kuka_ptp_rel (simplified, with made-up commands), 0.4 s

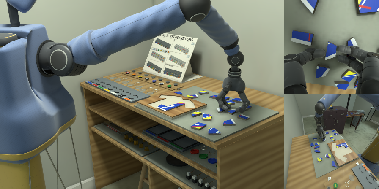R joints -13 114 -17 95 -56 23 28, 538 -833 882, 0 4 -100, 30 95 4, 33, tips 0 -28 158, 15 27 160, -15 28 159. Torso joints 630. Base. Camera -1140 -1144 1579, 85 40 -33, 41 -91 -7

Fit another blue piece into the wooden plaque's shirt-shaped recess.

PTP_REL {A1 -0.30, A2 -0.17, A3 0.16, A4 -0.06, A5 0.11, A6 -0.18, A7 0.01}
GRIP(34.7)
SET_middle({middle_x 0.0, middle_y 0.8, middle_z 1.5})
